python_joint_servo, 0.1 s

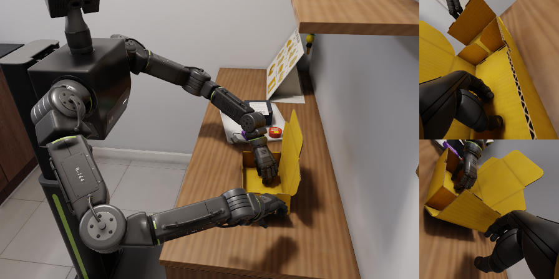R joints 40 45 -45 85 82 -43 -46, 596 -197 95, 30 12 -95, 50 83 26, 36, tips 13 15 105, 17 63 106, 3 64 105, -10 65 102, -24 64 92. L joints 56 28 -75 71 78 -43 -32, 581 68 16, 8 2 -100, -43 90 -2, 31, tips 12 -17 105, 18 -61 106, 4 -61 105, -11 -61 102, -23 -62 91. Torso joints 753. Base. Camera 526 -858 801, -12 82 -56, 99 13 -2
right.servo_j([0.694, 0.779, -0.783, 1.483, 1.433, -0.755, -0.803])
right.gripper.move(0.036)
right.move_thumb(0.013, 0.015, 0.105)
right.move_index(0.017, 0.063, 0.106)
right.move_middle(0.003, 0.064, 0.105)
right.move_ring(-0.010, 0.065, 0.102)
right.move_little(-0.024, 0.064, 0.092)
left.servo_j([0.978, 0.480, -1.307, 1.234, 1.354, -0.750, -0.559])
left.gripper.move(0.031)
left.move_thumb(0.012, -0.017, 0.105)
left.move_index(0.018, -0.061, 0.106)
left.move_middle(0.004, -0.061, 0.105)
left.move_ring(-0.011, -0.061, 0.102)
left.move_little(-0.023, -0.062, 0.091)
torso.move(0.753)
base.move(0.000, 0.000, 0.000)

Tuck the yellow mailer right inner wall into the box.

right.servo_j([0.667, 0.722, -0.790, 1.406, 1.476, -0.704, -0.884])
right.gripper.move(0.031)
right.move_thumb(0.013, 0.017, 0.105)
right.move_index(0.017, 0.060, 0.106)
right.move_middle(0.003, 0.062, 0.105)
right.move_ring(-0.010, 0.061, 0.102)
right.move_little(-0.023, 0.063, 0.092)
left.servo_j([0.959, 0.461, -1.310, 1.193, 1.365, -0.731, -0.592])
left.gripper.move(0.016)
left.move_thumb(0.018, -0.029, 0.103)
left.move_index(0.018, -0.063, 0.107)
torso.move(0.751)
